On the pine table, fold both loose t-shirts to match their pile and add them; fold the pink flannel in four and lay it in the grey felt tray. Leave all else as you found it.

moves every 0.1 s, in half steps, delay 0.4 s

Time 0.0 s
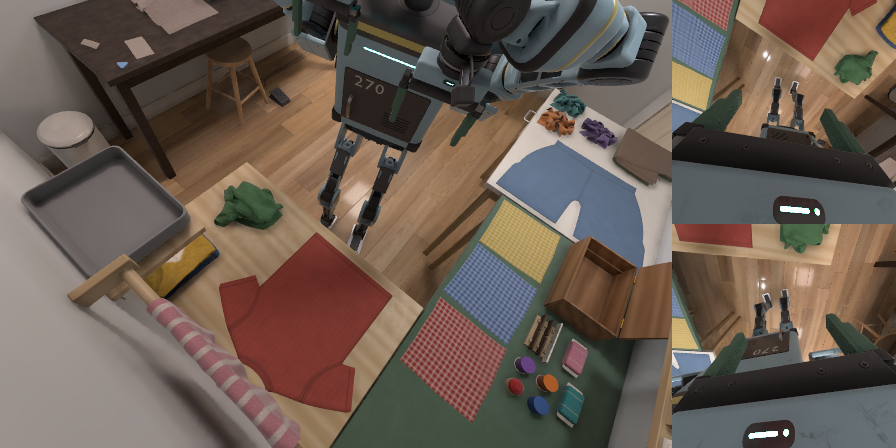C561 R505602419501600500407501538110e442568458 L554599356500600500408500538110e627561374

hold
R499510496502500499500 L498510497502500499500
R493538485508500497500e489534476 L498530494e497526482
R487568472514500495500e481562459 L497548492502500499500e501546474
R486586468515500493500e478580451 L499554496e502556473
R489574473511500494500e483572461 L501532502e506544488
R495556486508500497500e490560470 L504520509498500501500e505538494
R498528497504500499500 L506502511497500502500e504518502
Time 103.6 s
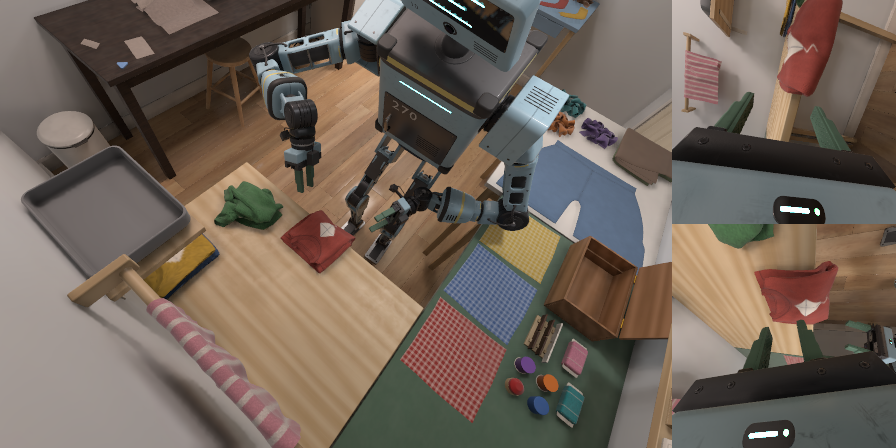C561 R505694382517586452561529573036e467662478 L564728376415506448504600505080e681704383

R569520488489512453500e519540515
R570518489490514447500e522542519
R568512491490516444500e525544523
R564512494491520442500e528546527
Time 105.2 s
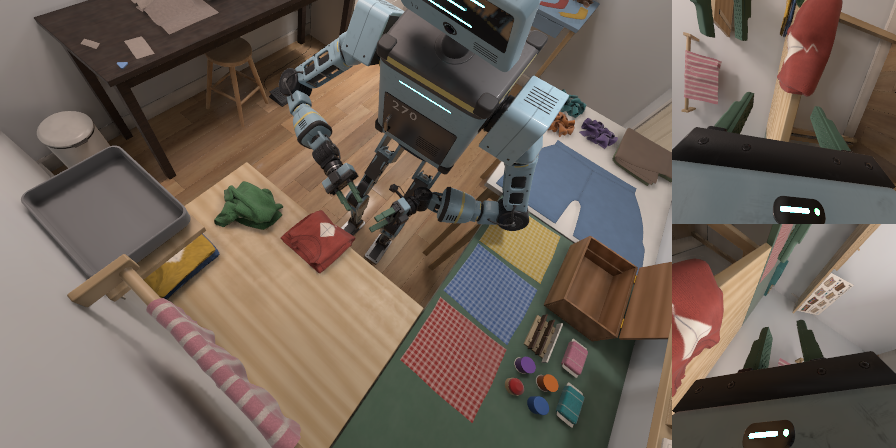C561 R542706379539501408560424525036e491695501 L564728376415506448504600505080e681704383

R470538543504538462500e537512535
R472540546505536466500e535510533
R476538548505534471500e533506530
R478536547503532475500e529504528
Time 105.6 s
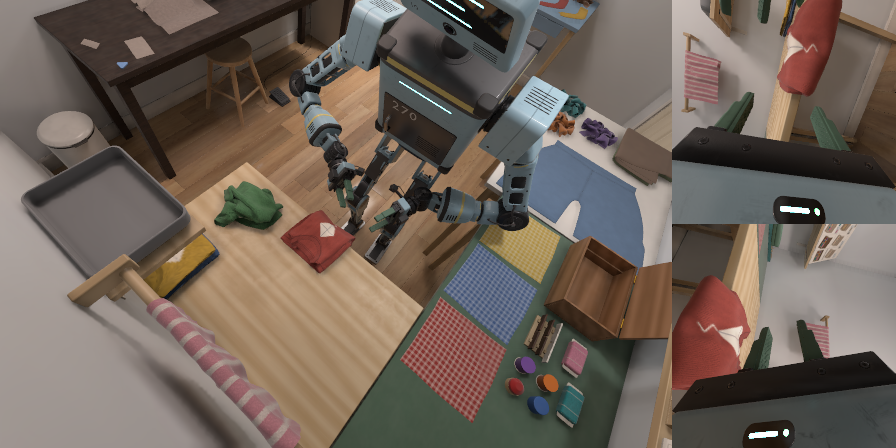C561 R536713387508494401533406508036e499699510 L564728375415506448504600505080e681704383

R483532543504528479500e525504523
R487528540504524482500e523504520
R488522534503520488500e518502517
R491518527503516490500
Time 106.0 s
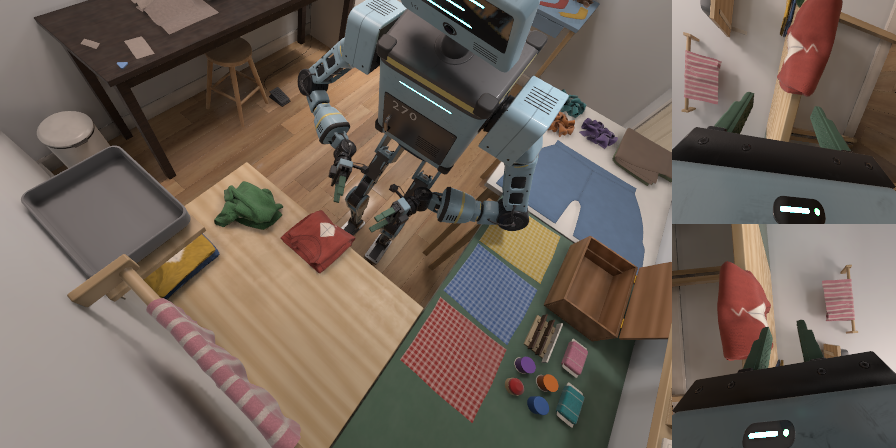C561 R530721397482499402511401499036e506700517 L564728375415506448504600505080e681704383

R495514519502510493500
R497506510502506496500
R500502503
hold
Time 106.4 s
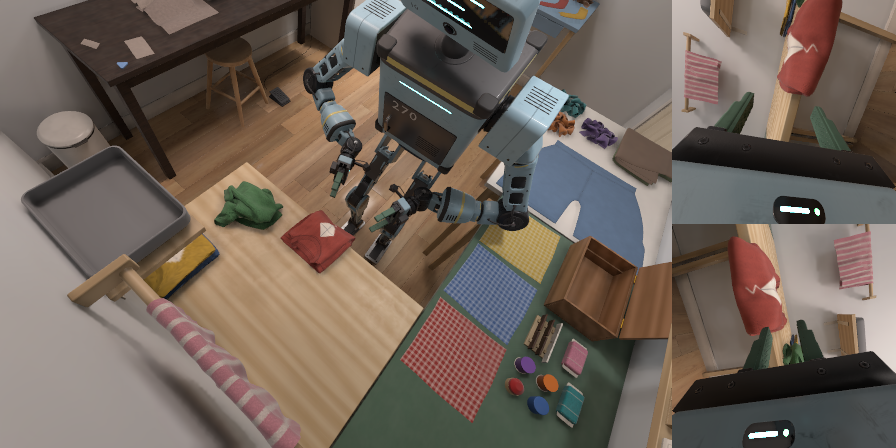C561 R527727405466505406499400495036e510700520 L564728376415506448504600505080e681704383

hold
R500506497497500502510 L497506500498500501503
R501512494494500505520 L496512501495500504505
R501518494492500506500 L493518500494500505500
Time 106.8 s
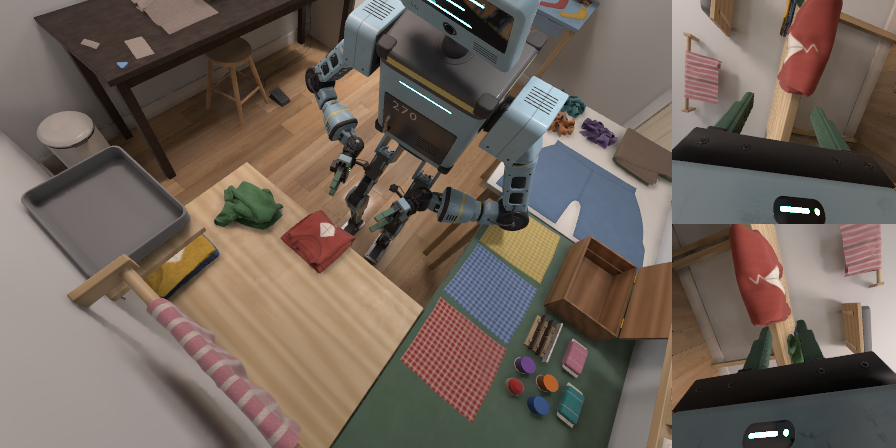C561 R527728407462507408495400494036e511700521 L564728375415506448504600505080e681704383

R502522493492500506516 L493522500492500506500
R503526490490498507500 L493526500490500507500
R503528490490498510510 L493528500489500508505
R502526489490500510500 L490526500490500510500
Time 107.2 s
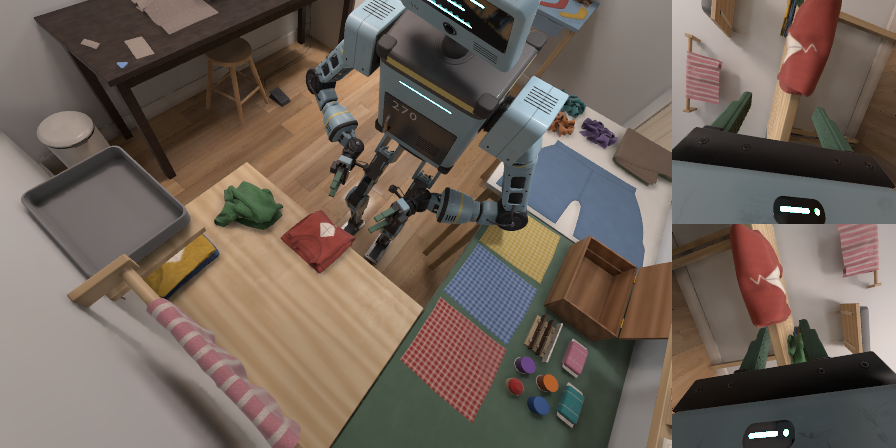C561 R527730406462503408498400497055e512702520 L563730376415504447502600503085e680705384

R503526488490500507510 L487526500492500509500
R503524488490500507500 L489524498490500507500
R502520489490500507509 L489520498490500507505
R500514487492500506500 L487514500494500505500
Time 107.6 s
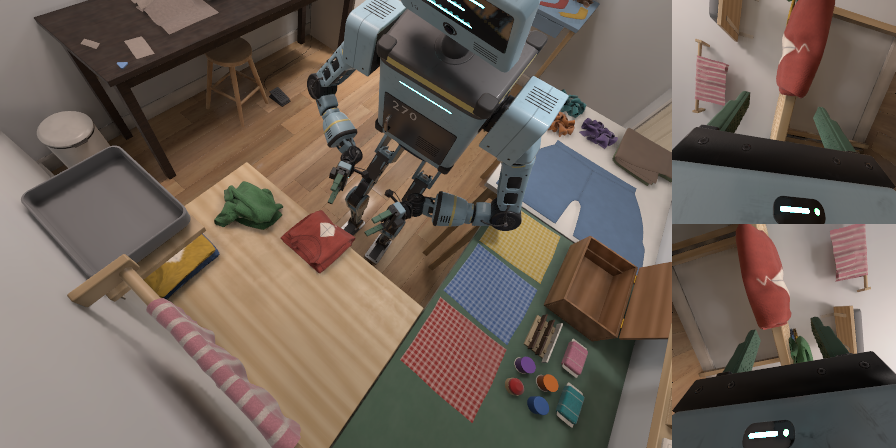C561 R527736404463494407504400505076e514705515 L562736375415495447496600495090e675708385

R501510484494500505500 L486510498495500504500
R498504481 L482504493495500504500
R493498475498500504500 L477500490
R487494467 L471496485498498501500
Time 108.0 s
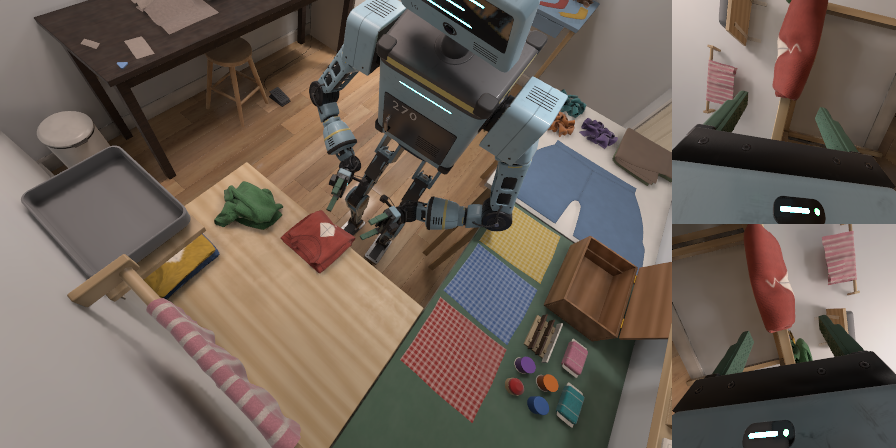C561 R528740402464485408509401512095e516708509 L559740375416486448490599489095e669710385

R485494461498500501500 L464494479498498501500
R483492458 L459492476498500501500
R482490456498500501500 L459490476
R481490459 L462488476498500501500
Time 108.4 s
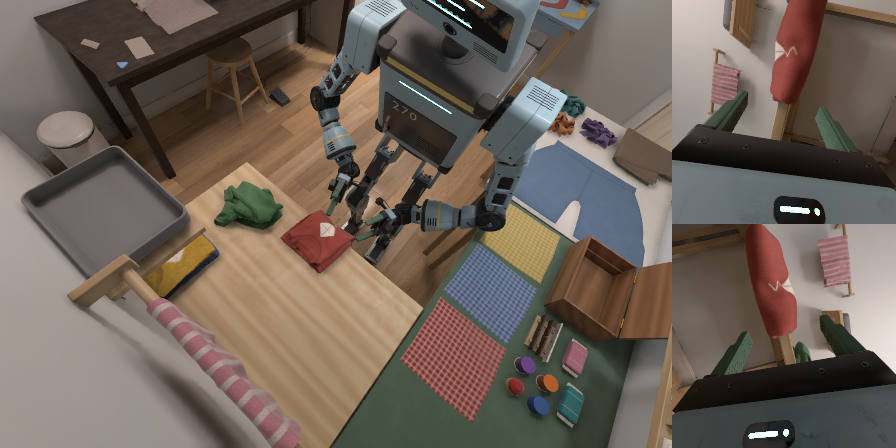C561 R527741397464481409512402515095e517710504 L555741374416483449488598486095e664712385

R483490465498500501500 L467490480498500501500
R487488472498500501500 L475490484498500501500
R491490482498500501494 L483490488498500501493
R496490491 L491490492
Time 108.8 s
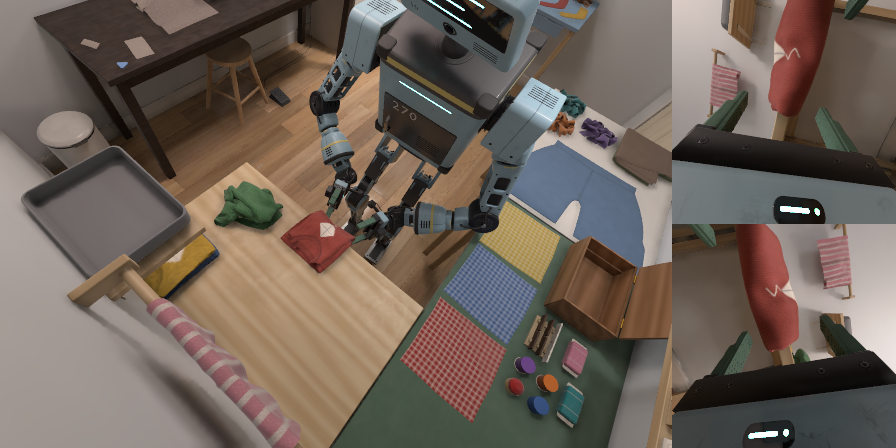C561 R523739388464480409513402516095e516711498 L546739369416481448487598485095e657712383

R499490498502500499493 L498492497502500499486
R498490501503500498500 L502490499503500498500
R498490501503500498493 L501490502503500498494
R498490501503500498500 L500490500505500496500
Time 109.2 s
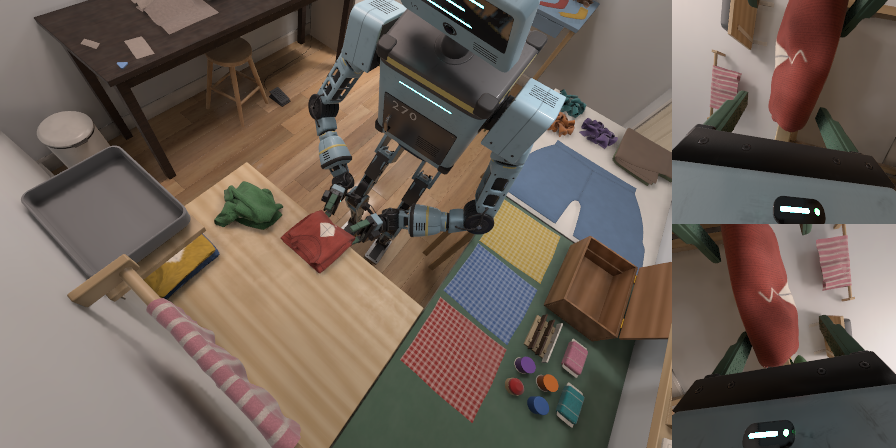C561 R521737382464478409514403518089e515711495 L541737365417479449486598483089e654712382

R500490500505500496491 L499490498505500496491
R499490498506500495500 L500490497505500496500
R498490497508500494491 L499492498506500495491
R498492497508500494500 L498492497507500492500
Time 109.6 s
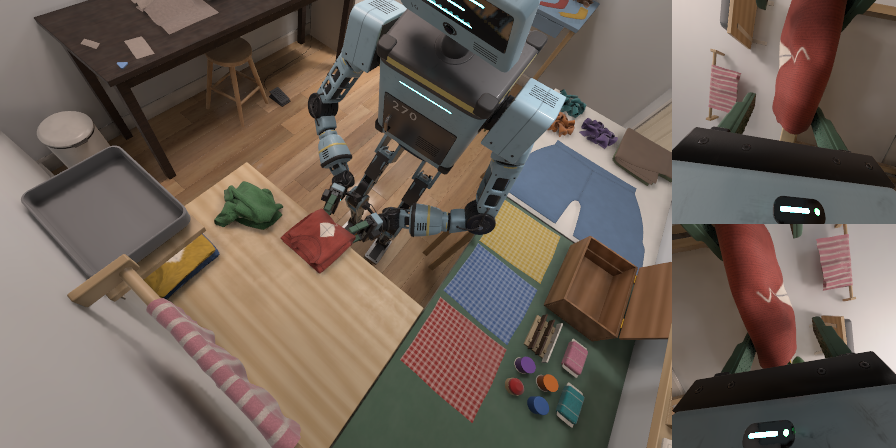C561 R521734382464481409512402516075e515710497 L541735365416482448488598485075e656712382

R498492497507500492491 L498492497507500492491
R498492497505500494500 L498492497508500494500
R499494498506500495500 L498494497506500495500
L499496498
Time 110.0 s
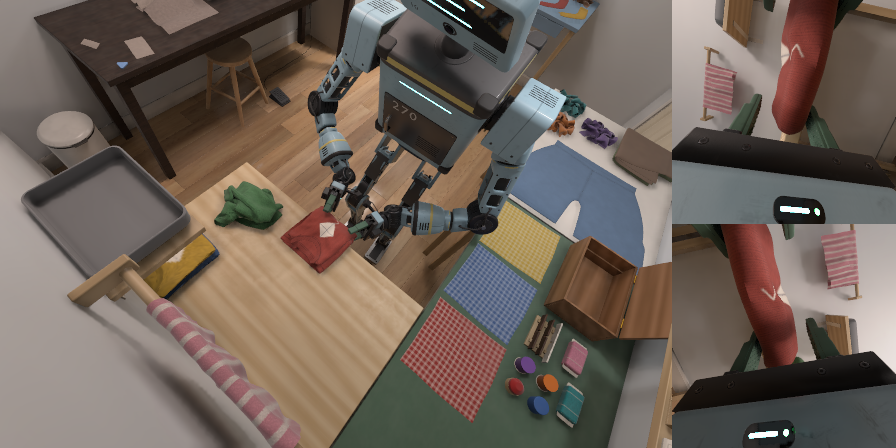C561 R520732382463487408509401511057e514710499 L541733365416487447491599490057e658712382

hold
R500500500
hold
hold
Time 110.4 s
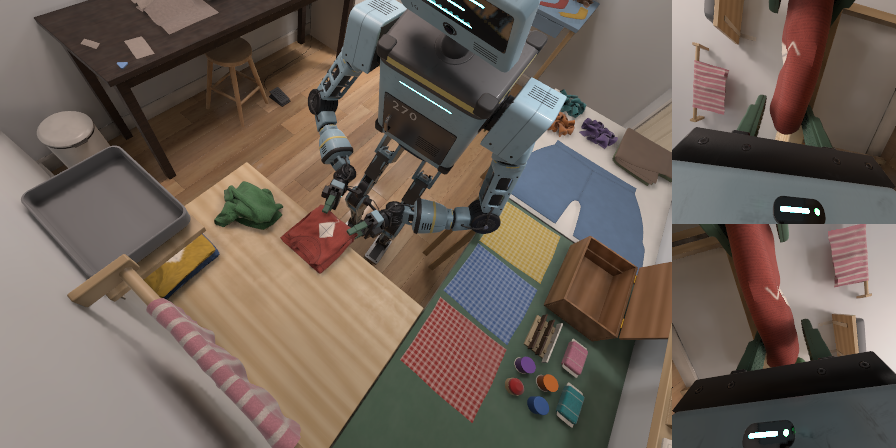C561 R520731381463493407504400506048e515710501 L540731364415494447496600494048e660712383

R500494500503500498500 L500496500503500498500
R498490501505500496500 L502490499506500495500
R500486503507500492500 L503486500508500494500
R500484503507500492500 L503484500508500494500
R501484502508500494500 L503484500508500494500
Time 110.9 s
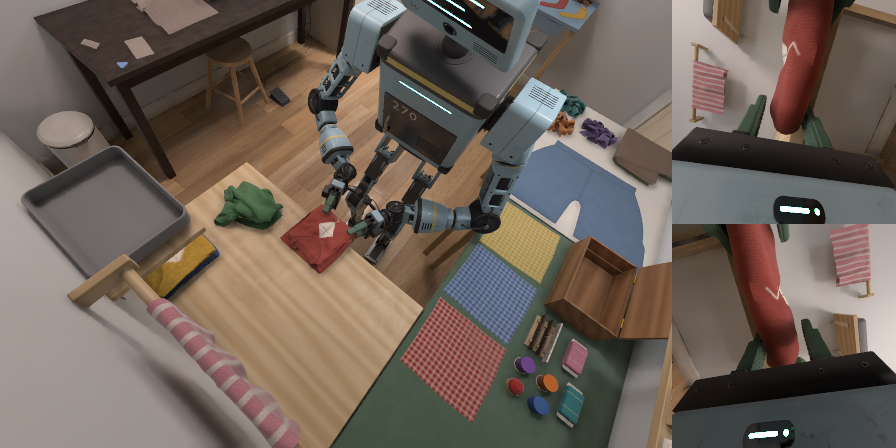C561 R520731381463494407504400505048e515710501 L540731364415495447497600495048e660712383

R501488502506500495500 L503488500506502495500
R501494502 L501494502
L501498502502500499500
hold
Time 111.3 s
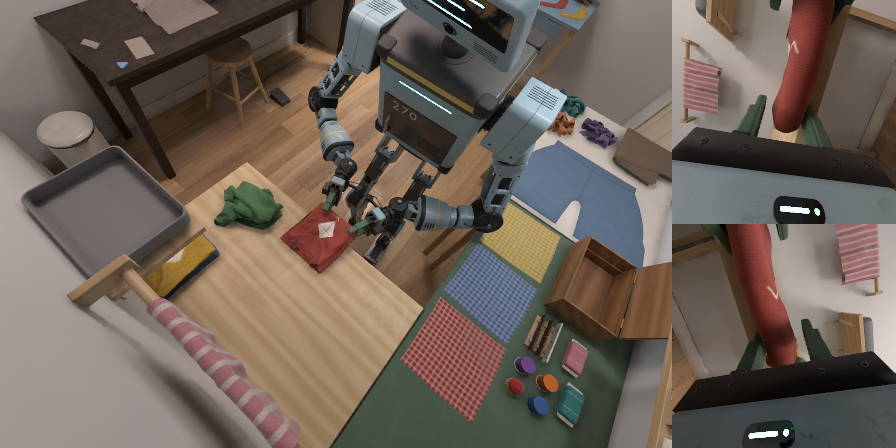C561 R520727382463501407499400499048e515709503 L541728364415502447501600501048e662712384

hold
hold
hold
L499502498
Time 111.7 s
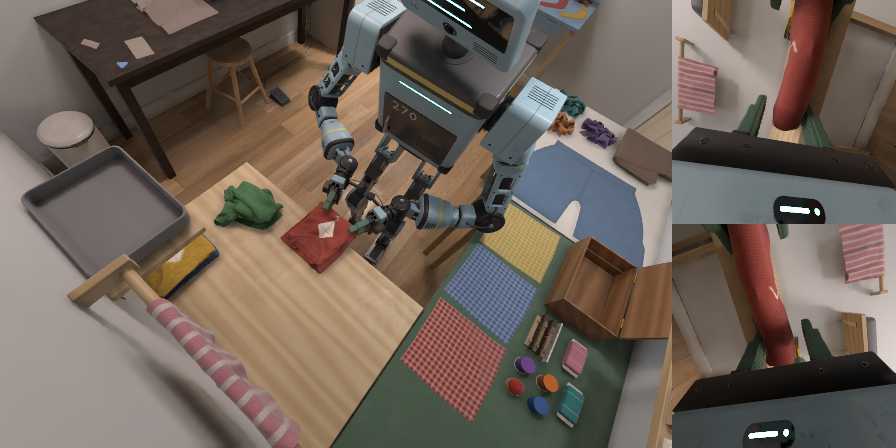C561 R520727382463503407498400498048e514709504 L541727364415504447503600503048e663711384

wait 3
R500502500500500500495 L502502499500500500495
R500506500 L500506500
R500508500500500500495 L500508500500500500495
R500508500 L500508500
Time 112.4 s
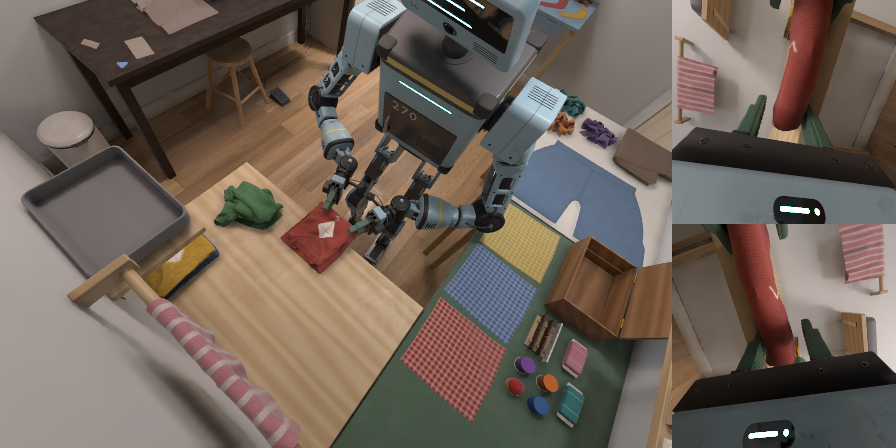C561 R520727382463502407498400498048e514709504 L541727364415504447503600503048e663711384

R499510498500500500495 L500510500500500500495
R499512498 L498512501
R500510500500500500495e494498495 L499512498500500500495
R500510500 L499510498
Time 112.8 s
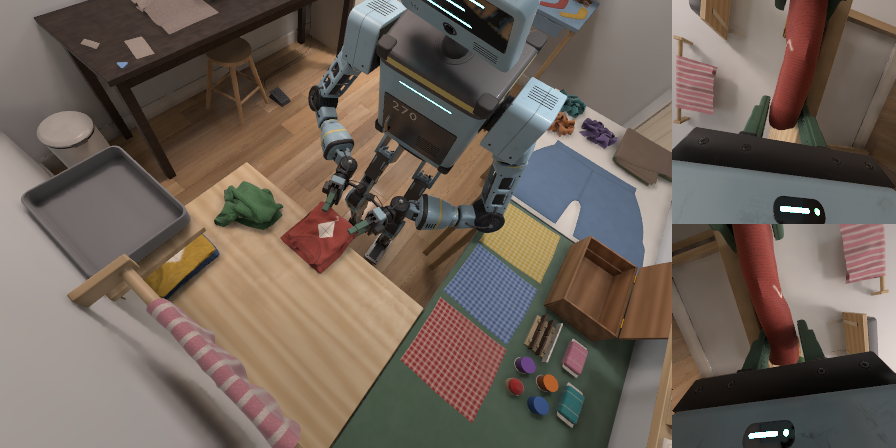C561 R520728382463502407498400498038e515709504 L541728364415504447502600503039e663712384

R499510498500500500495 L500508500500500500495
R500508500 L500508500
R500506500500500500495 L500506500500500500495
L500504500
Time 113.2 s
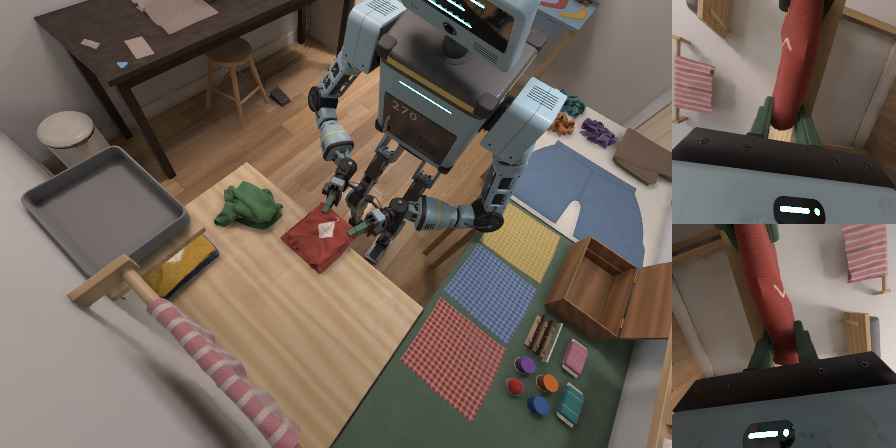C561 R520730382463502407498400498028e514709503 L541731364415504447502600503029e662712384

R500502500500500500495 L500502500500500500495
R500500500
R500500500500500500496 L500500500500500500495
hold
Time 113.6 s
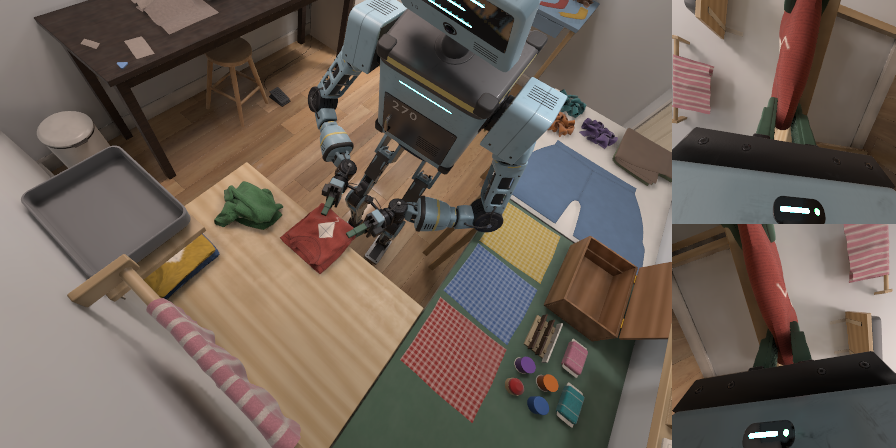C561 R520732382463502407498400498018e514709502 L541732364415504447502600503019e662712384

R500500500500500500497 L500500500500500500497
hold
L500500500500500500497
hold
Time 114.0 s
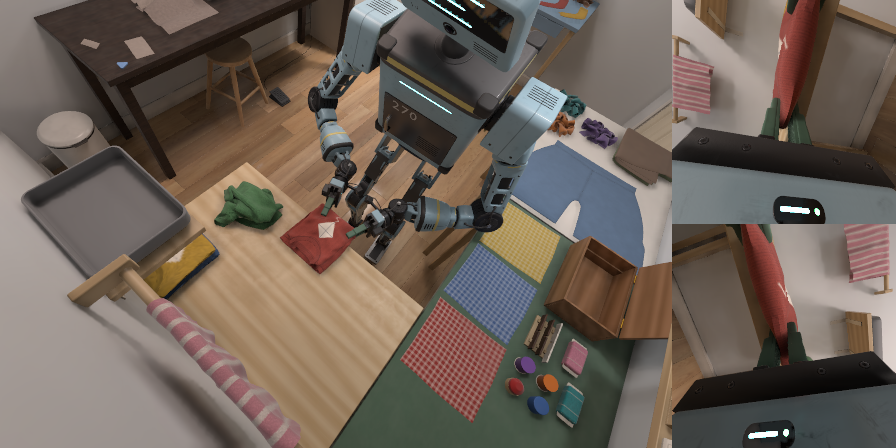C561 R520732382463502407498400498010e514709502 L541732364415504447502600503010e662712384

R500500500500500500497
hold
R499498498
R498488497502500499500 L498490497502500499500
R495474494503500498500 L492474493503500498500
R493462490505500496500 L490460490504500495500
R490454487506500495500 L489454488505500496500
R489446486506500495500 L488448487505500496500e492494476
R488442484506500495500 L486442485506500495500e487492467
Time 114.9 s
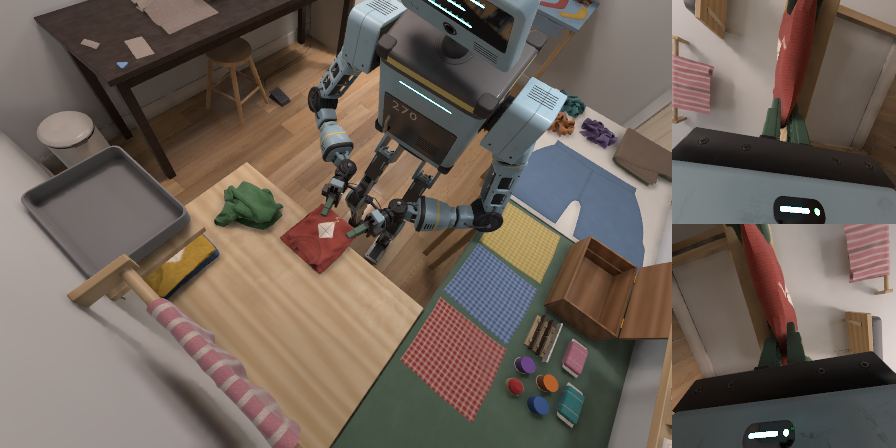C561 R520730381463503407497400498009e514709502 L541731363415504447503600504010e662712384

R488444484506500495500 L485442484506500495500e483490465
R485444484504500495500 L485444484506500495500
R485446484504500495500 L484446482505500496500
R484448482505500496500 L483446481505500496500
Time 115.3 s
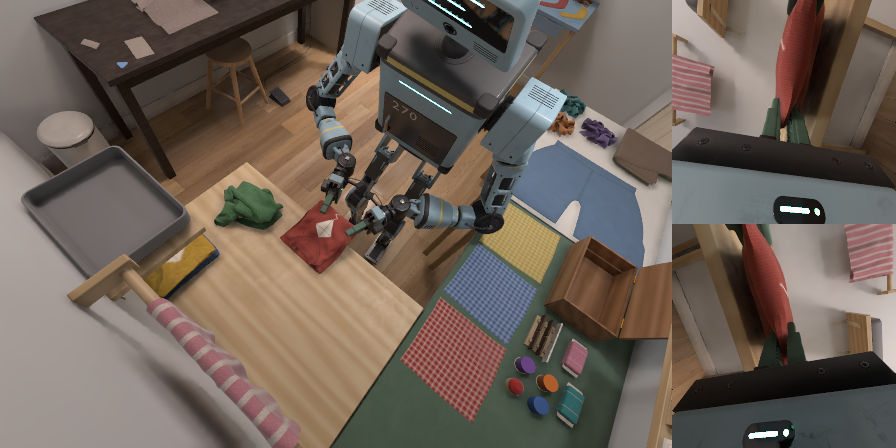C561 R517720379463509408494400493009e510708501 L538720361415509448506600507010e660711379

R481446479505500496500 L480446477505500496500
R479444476505500496500 L478444474505500496500
R478444474505500496500e461480459 L478444474505500496500
R477444473505500496500 L475442474505500496500
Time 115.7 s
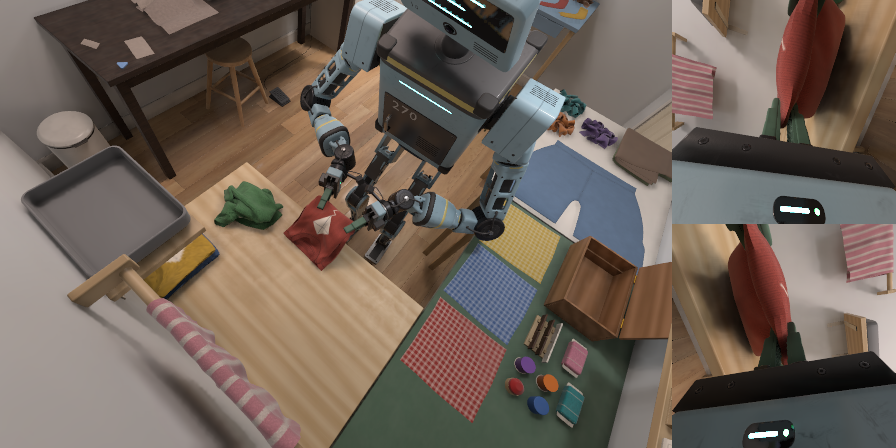C561 R514708375463514408490401489009e505706496 L535709357416514448510599512010e656708372

R477444473 L475444474
R478448474503500498500 L478448474502500496500
R480454477505498496500 L480454477504500495500
R481456479 L481458479
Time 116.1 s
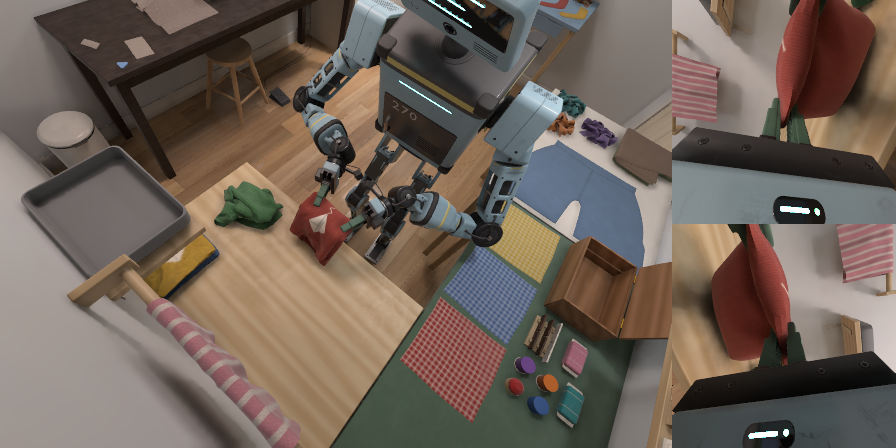C561 R510696369464518409488402486009e497702487 L530697352416519449513598515010e648705364

R485464484502500499500 L484466482504500499500
R490474487502500499500 L489472486
R494484492500500497500 L494484492502500499500
L498494497
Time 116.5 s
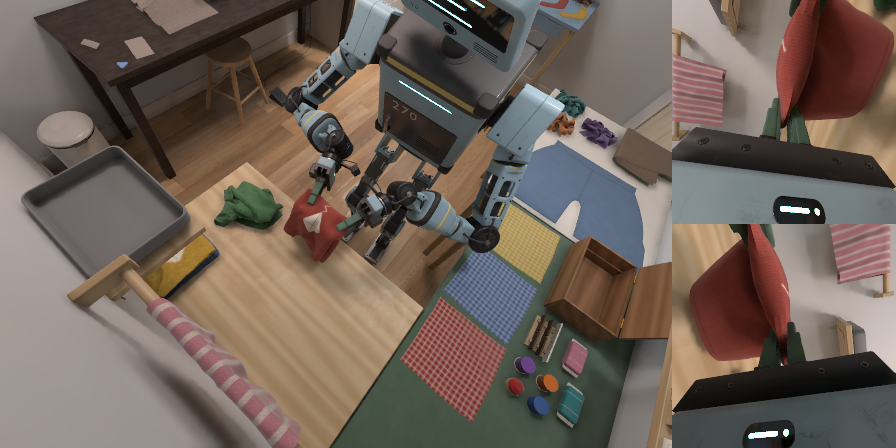C561 R505685364465521409486403483009e492698479 L526686346417522449515597517010e641700357

hold
hold
hold
hold
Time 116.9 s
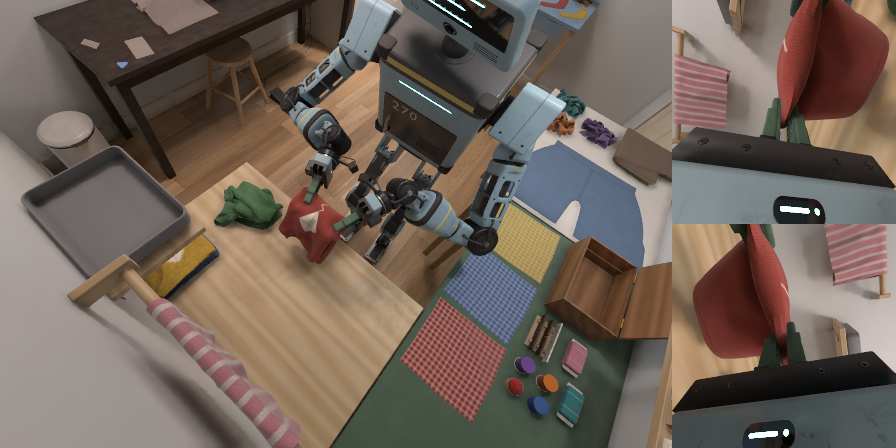C561 R503680362465522409484403482009e490696476 L524681344417523449516597519010e638698355

L500500500
hold
hold
hold
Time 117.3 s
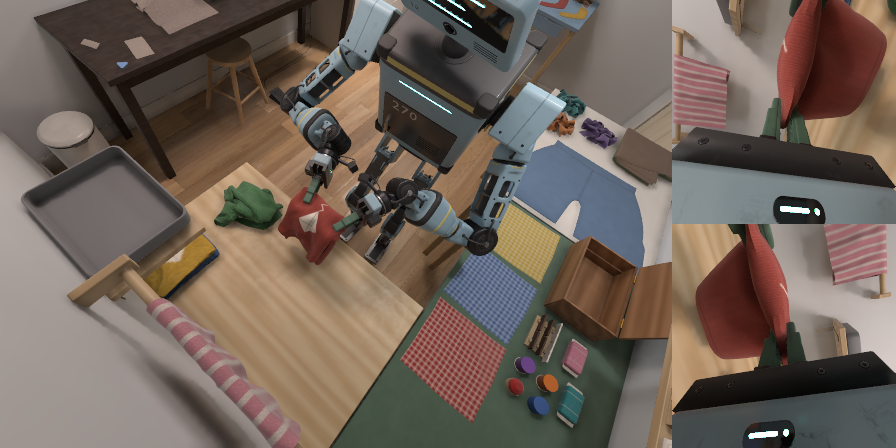C561 R503680362465522409484403482009e490696476 L524681344417523449516597519010e638698355

hold
hold
hold
hold
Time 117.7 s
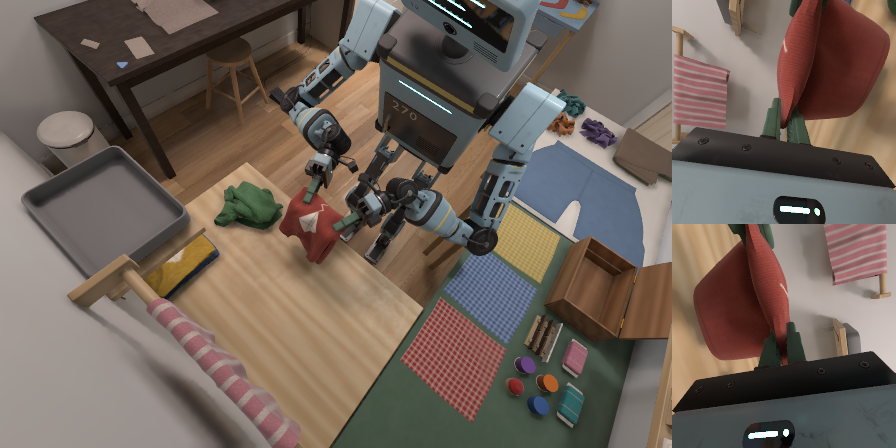C561 R503681362465522409484403482009e490696476 L524681344417523449516597519010e638698355

hold
hold
hold
hold
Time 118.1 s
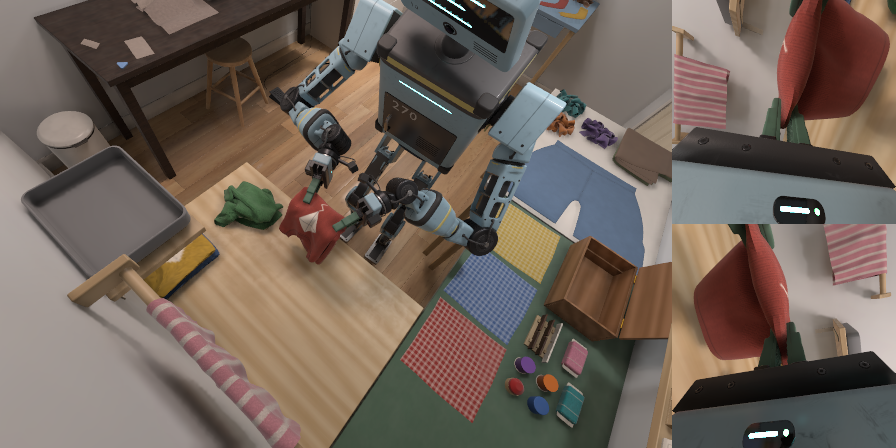C561 R503681362465522409484403482009e490696476 L524681344417523449516597519010e638698355

hold
hold
hold
hold
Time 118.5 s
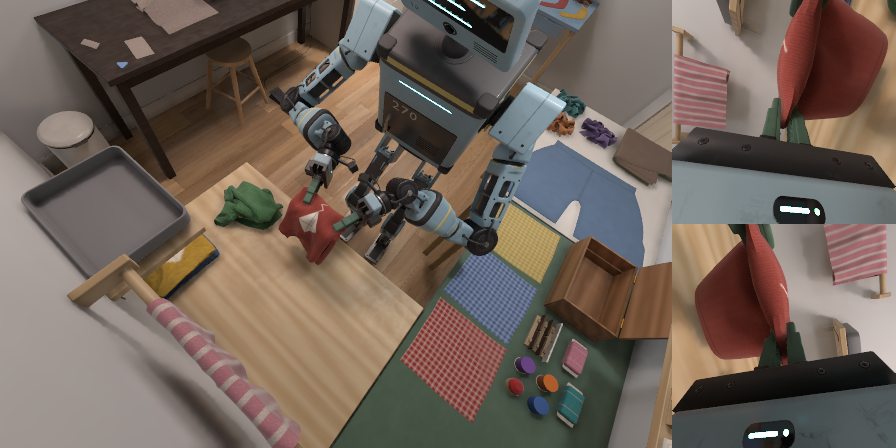C561 R503681362465522409484403482009e490696476 L524681344417523449516597519010e638698355

hold
hold
hold
hold
hold
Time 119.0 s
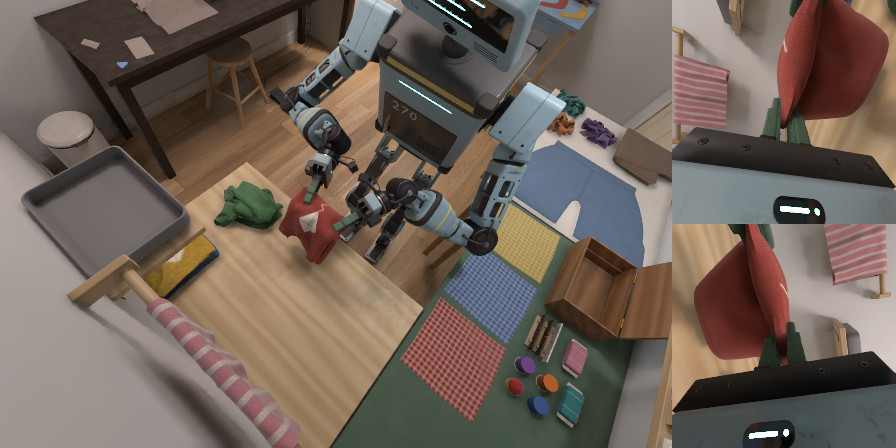C561 R503681362465522409484403482009e490696476 L524681344417523449516597519010e638698355

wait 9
B505499500
B516496500
B529491500
B542487500
B552485500
B557484500
B558483500
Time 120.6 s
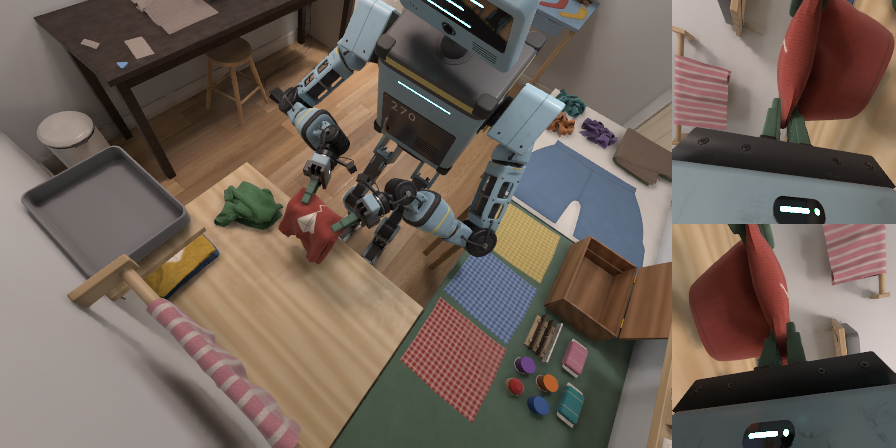C561 R499680358465522409485403482009e485696472 L519681340417523449516597519010e633698351

B556484500
B550486500
B541488500
B529491500
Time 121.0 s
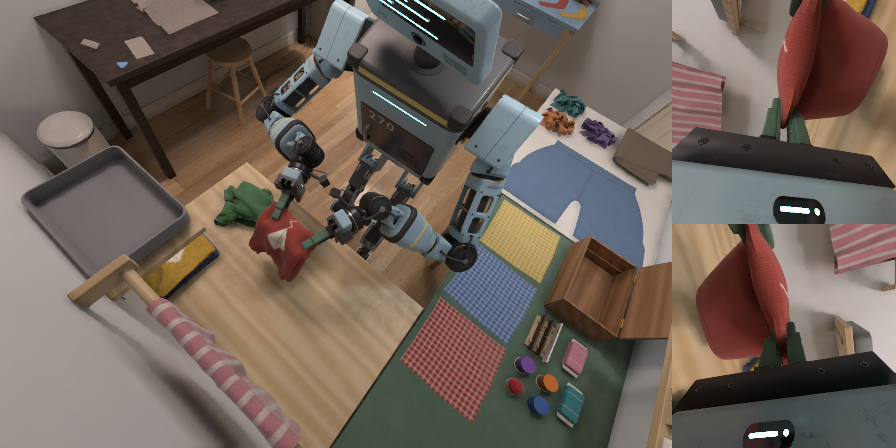C561 R478681343465522409484403482009e465696458 L498681325417523449516597519010e613698337

B514496500
B503497500
B499493500
B500485500
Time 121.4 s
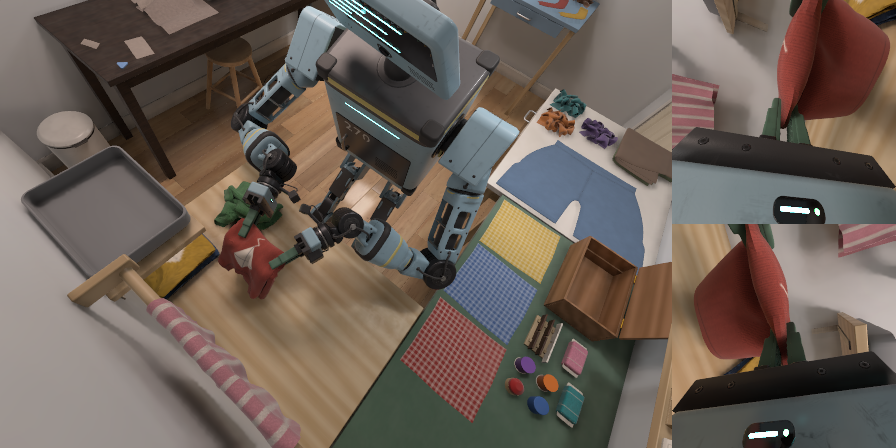C561 R462681332465523409484403482009e450696447 L482682314417524449516597519010e597698326

B502477500
B504471500
B504468500
B504468500
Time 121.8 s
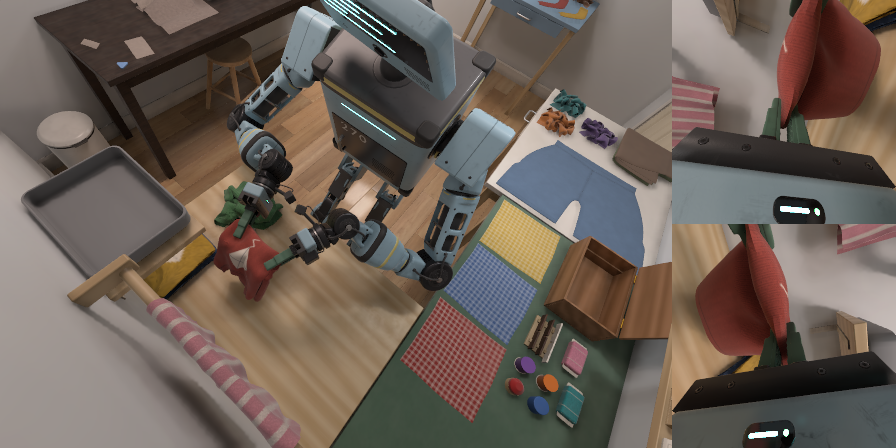C561 R460680334465522409485403482009e447696448 L481681316417523449516597519010e594698327

B503469500
B503472500
B502476500
B502483500
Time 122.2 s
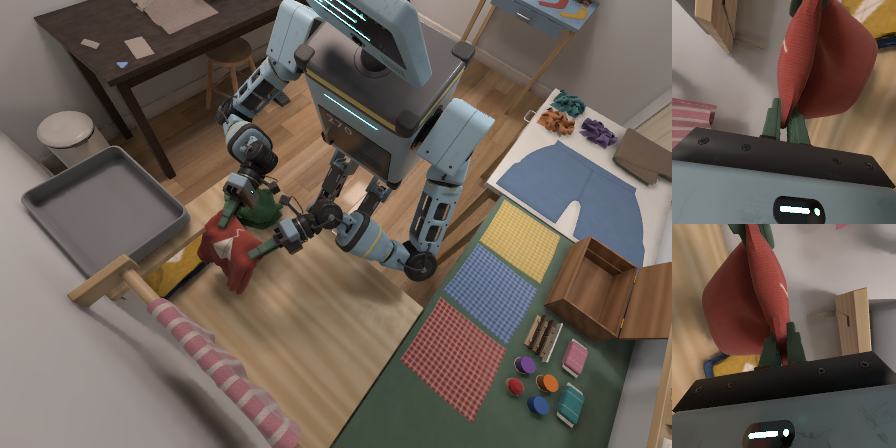C561 R448681341465522409484403482009e435696455 L469681323417523449516597519010e583698334

B501490500
hold
hold
B500500500
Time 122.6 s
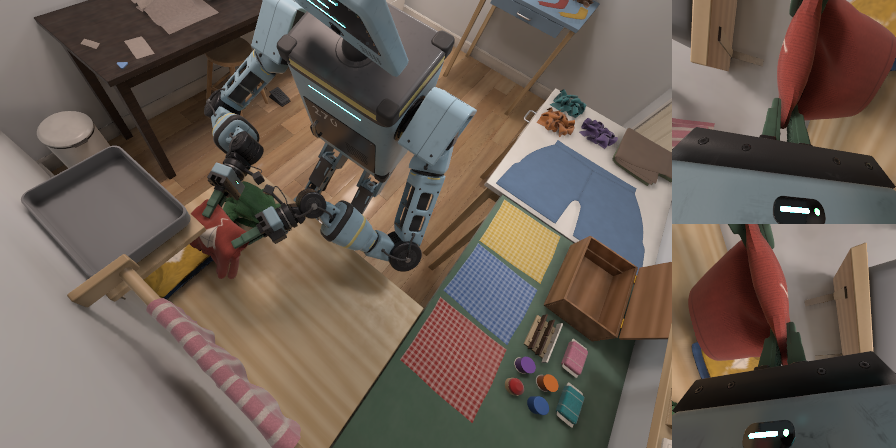C561 R439681347465522409484403482009e427696461 L459681329417523449516597519010e574698340

B500498500
B500496500
B500495500
B501494500
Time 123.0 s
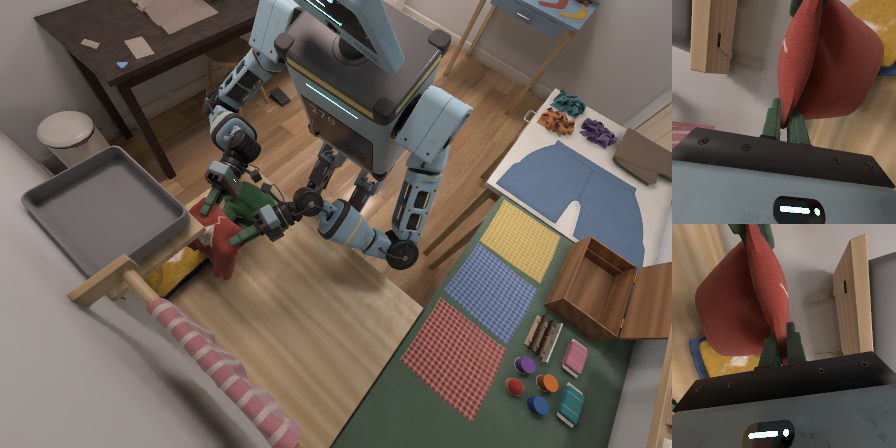C561 R439680347465522409484403482009e426696461 L459681329417523449516597519010e573698340

B501493500
B501493500
B501492500
B501492500
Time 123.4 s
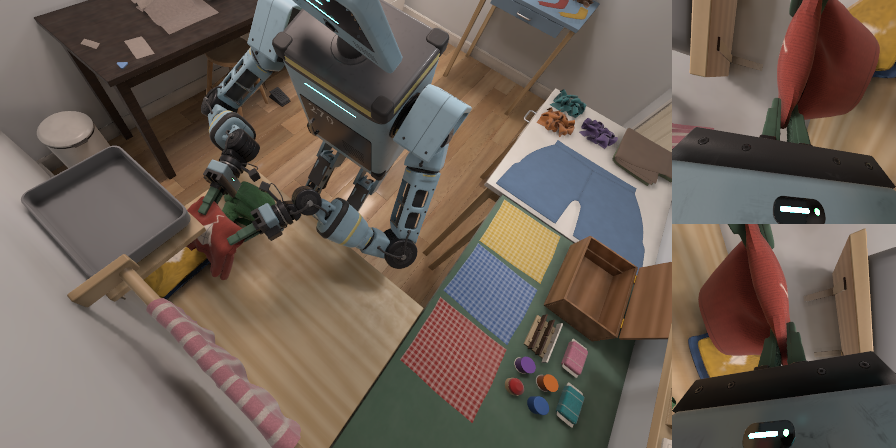C561 R437680348465522409484403482009e424696462 L457681330417523449516597519010e572698341

B500491500
B500491500
B501490500
B501490500
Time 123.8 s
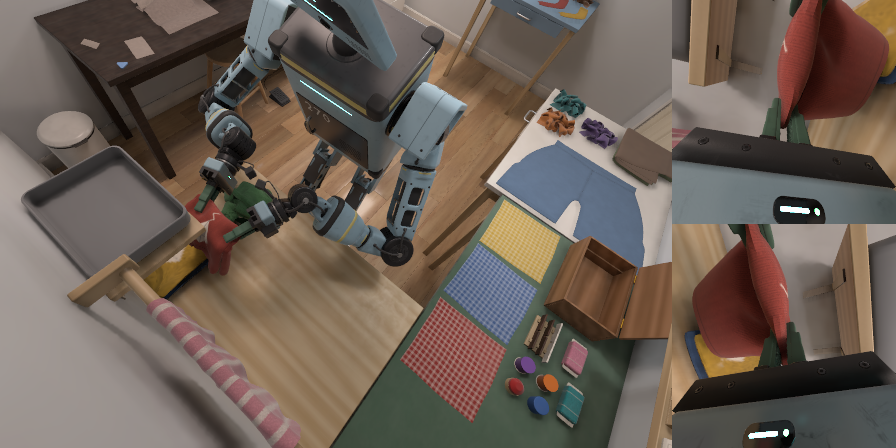C561 R434681350465522409484403482009e421696464 L454681332417523449516597519010e569698343

B501490500
B501489500
B501489500
B501489500
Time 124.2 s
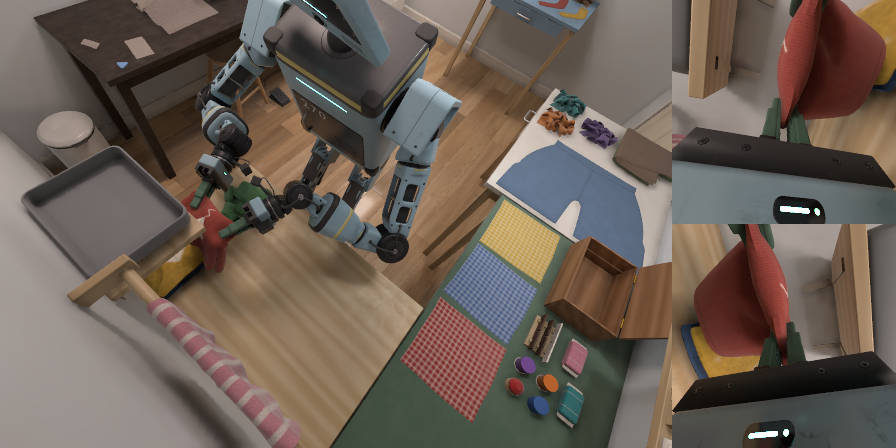C561 R431681352465522409484403482009e418696466 L451681334417523449516597519010e565698345

B501489500
B501489500
B501490500
B501490500
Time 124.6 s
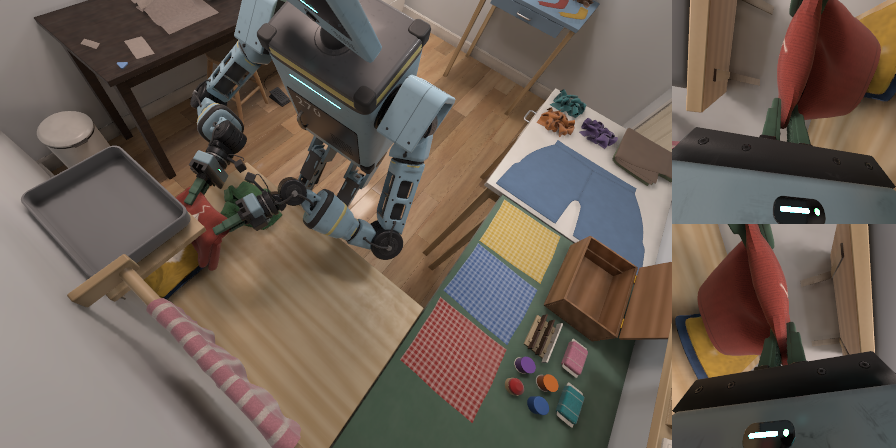C561 R427681355465522409484403482009e414696469 L447681337417523449516597519010e561698348

B501490500
B501491500
B501491500
B501492500
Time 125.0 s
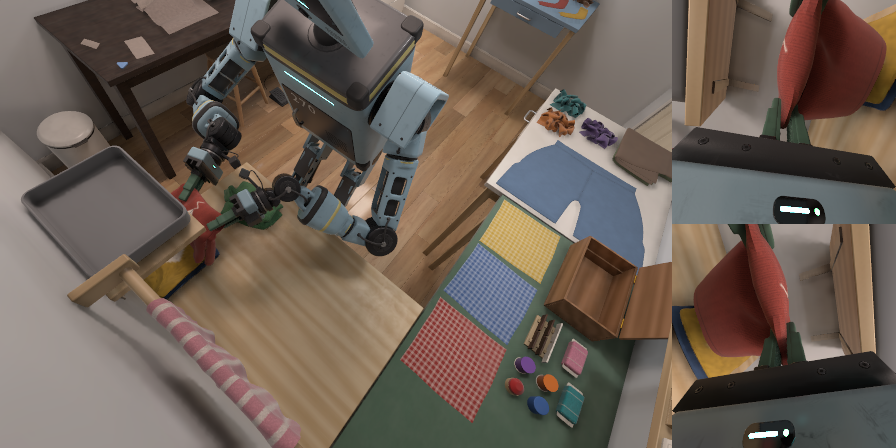C561 R423681357465522409484403482009e410696471 L443681339417523449516597519010e558698350

B501493500
B501493500
B500494500
B500495500
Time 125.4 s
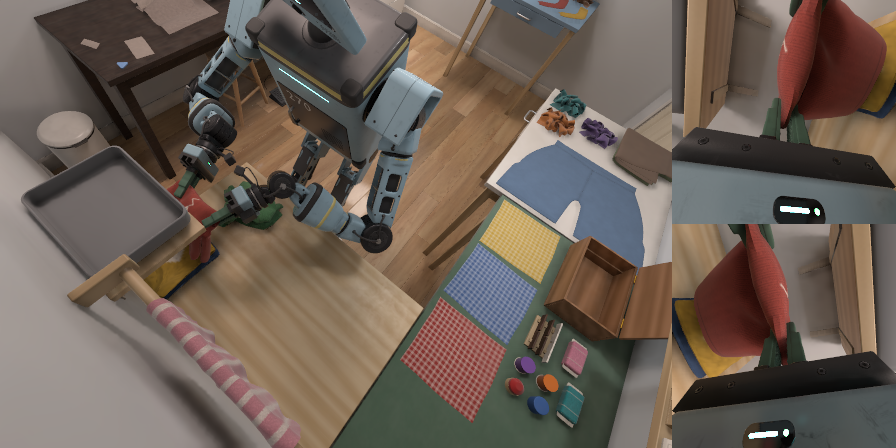C561 R420681359465522409484403482009e407696473 L440681341417523449516597519010e554698352

B500495500
B501496500
B501497500
hold
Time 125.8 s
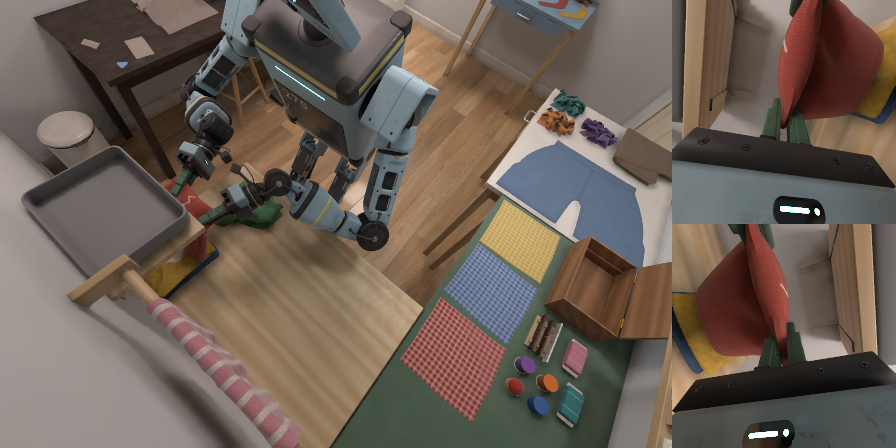C561 R417681361465522409484403482009e405696475 L438681343417523449516597519010e552698354

hold
hold
hold
hold
